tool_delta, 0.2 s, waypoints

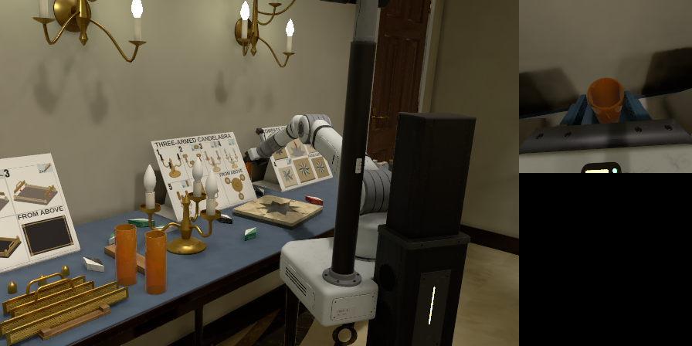R -40 435 2010, -56 57 60, 73 -1 69, 64. Base. Camera 1333, 1 23 97, 100 -4 0

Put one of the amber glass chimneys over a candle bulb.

R500501500500500500483
